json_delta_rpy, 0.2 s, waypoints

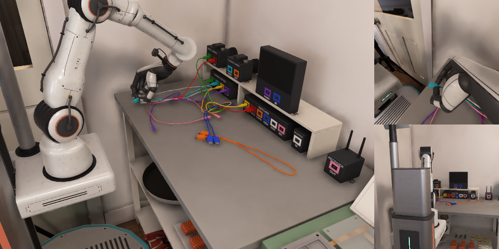R 376 228 913, -47 -20 -86, -28 96 -7, 0, tips 24 51 154, 26 80 156, 9 63 90, -14 60 81, -31 59 73. Base. Camera 55 -946 1504, 36 78 -51, 91 -42 -1

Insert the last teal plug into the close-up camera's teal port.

{"arm": {"position": {"x": 5.2, "y": 1.4, "z": 14.4}, "rotation": {"roll": -4.9, "pitch": -1.4, "yaw": -11.9}, "thumb": {"thumb_x": 3.0, "thumb_y": 21.0, "thumb_z": -10.0}, "index": {"index_x": 4.0, "index_y": -20.0, "index_z": -12.0}, "middle": {"middle_x": 0.0, "middle_y": 1.0, "middle_z": -0.4}, "ring": {"ring_x": 0.0, "ring_y": 1.0, "ring_z": -1.0}, "little": {"little_x": 0.0, "little_y": 1.0, "little_z": -1.0}}}
